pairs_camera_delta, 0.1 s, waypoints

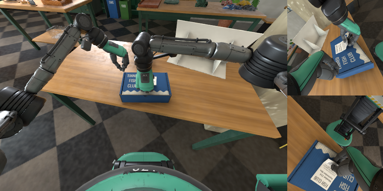R 31 -51 489, 11 2 99, 0 100 -3, 0, tips 15 40 124, 21 51 125, 4 49 125, -13 47 122, -28 49 109. L -112 -141 501, 0 58 82, -99 12 -8, 0, tips 15 -42 124, 21 -51 126, 5 -50 125, -13 -51 122, -28 -53 109. Base. Head 0 46. Camera 1265, 0 -58 -81

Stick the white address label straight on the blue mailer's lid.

R: position x=+1 y=-3 z=+2 rotation rx=+0.5 ry=-3.4 rz=-4.7 thumb thumb_x=+2 thumb_y=+14 thumb_z=-5 index index_x=-1 index_y=-7 index_z=-3 middle middle_x=+0 middle_y=-5 middle_z=-3 ring ring_x=+0 ring_y=+0 ring_z=+0 little little_x=+0 little_y=+1 little_z=+0 | L: position x=-1 y=+0 z=+0 grip=+1 thumb thumb_x=+1 thumb_y=-3 thumb_z=-1 index index_x=+0 index_y=+3 index_z=-1 middle middle_x=+0 middle_y=+1 middle_z=+0 ring ring_x=+0 ring_y=-1 ring_z=+0 little little_x=+0 little_y=+0 little_z=+0 | base forward=+0 left=+0 turn_left=+0.0 | head pan=-0.2 tilt=-0.1
